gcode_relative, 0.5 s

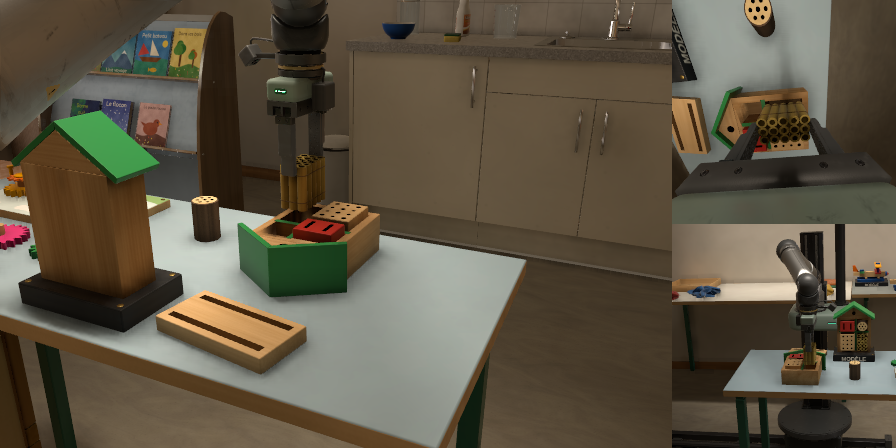R 707 69 140, 0 0 -100, 100 0 0, 71. Camera -61 -354 376, 84 41 -36, 43 -90 0

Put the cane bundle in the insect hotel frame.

G91 G1 X0.0 Y-0.2 Z-23.9 A0.0 B0.0 C0.0 S61.0
